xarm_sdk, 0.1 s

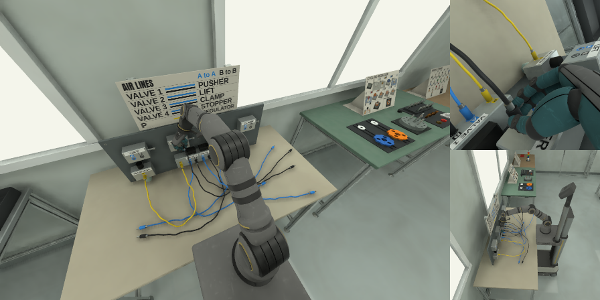R 589 106 223, 27 -22 -94, -6 97 -24, 8, tips 13 29 104, 20 50 105, 7 49 105. Base. Camera 12 127 759, 64 -28 -72, -40 -92 0
arm.set_servo_cartesian([589.3, 106.3, 222.7, -165.5, 14.3, -172.6])
arm.set_gripper_position(83)
arm.move_thumb(12.8, 28.8, 104.1)
arm.move_index(20.5, 49.9, 105.0)
arm.move_middle(6.6, 48.6, 104.8)
base.move(0.0, 0.0, 0.0)

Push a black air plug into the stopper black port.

arm.set_servo_cartesian([603.2, 104.0, 222.9, -165.8, 14.7, -171.2])
arm.set_gripper_position(0)
arm.move_thumb(14.0, 57.3, 90.2)
arm.move_index(17.5, 35.8, 99.0)
arm.move_middle(4.5, 35.6, 98.0)
base.move(0.0, 0.3, 0.0)
